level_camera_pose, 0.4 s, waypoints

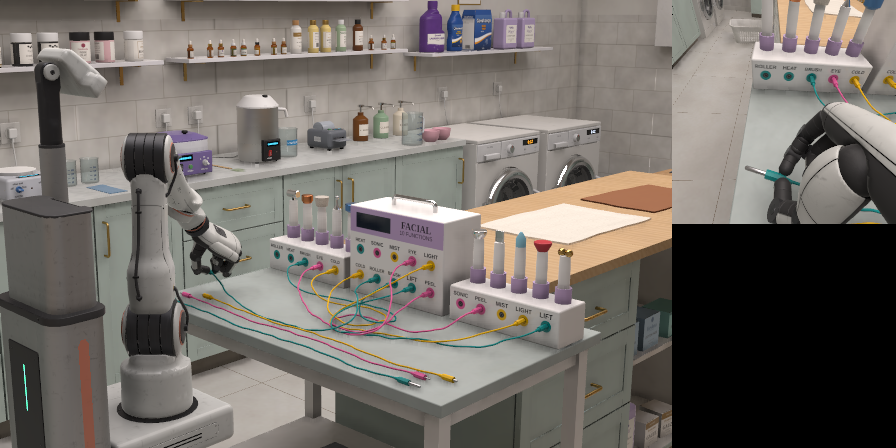R -338 699 2455, -27 89 37, 90 10 42, 0, tips 25 52 155, 27 78 157, 9 63 90, -14 59 80, -31 59 73. Base. Camera 746, 0 22 98, 100 0 0
R415675864473589537590510542000t500500500i500500500m500500500r500500500l500500500 B500500500

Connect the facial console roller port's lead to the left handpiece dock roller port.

R418674869482588544598514513000t501508496i501492496r499502499l501500500
